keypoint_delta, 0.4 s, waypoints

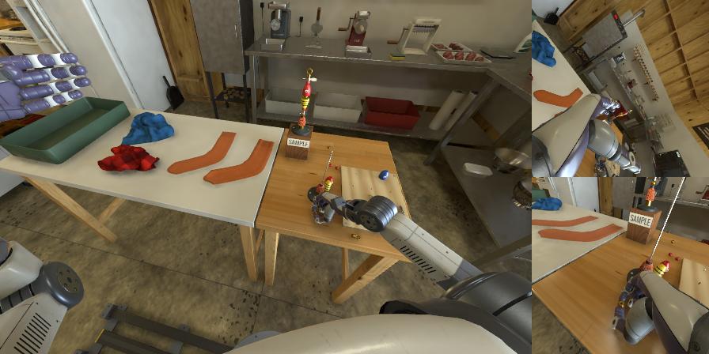R 165 580 368, -50 87 -2, -3 1 100, 2, tips 18 34 106, 18 58 108, 6 44 68, -10 41 61, -21 40 55. L -293 87 283, 97 -7 23, 22 -20 -96, 96, tips 15 12 123, 21 -106 124, 4 -106 125, -13 -107 122, -28 -104 102. Camera 1386, 0 73 69, 100 0 0

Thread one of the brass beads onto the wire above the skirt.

R516424494497499525503499515t500501499i500498499m500500500r500500500l500500500 L500500500
